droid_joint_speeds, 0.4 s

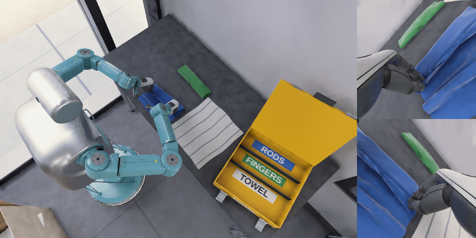R joints 77 38 -87 107 36 -67 67, 537 -121 34, 0 0 -100, 98 19 0, 0, tips 15 41 124, 21 48 125, 5 48 126. L joints 70 30 -81 108 28 -81 75, 518 83 31, 0 0 -100, -100 5 0, 0, tips 15 -41 125, 22 -50 126, 4 -48 126. Torso joints 264. Base. Camera 230 -642 1339, 21 33 -92, 77 -63 -4

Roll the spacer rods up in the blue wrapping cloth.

[0.02, 0.00, -0.04, 0.01, 0.00, 0.01, 0.03, 1.00, 0.000, 0.000, 0.000, 0.000, 0.000, 0.000, 0.000, 0.000, 0.000, -0.02, 0.01, -0.01, 0.02, -0.02, 0.00, 0.02, 1.00, 0.000, 0.000, 0.000, 0.000, 0.000, 0.000, 0.000, 0.000, 0.000, 0.001, 0.000, 0.000, 0.000]
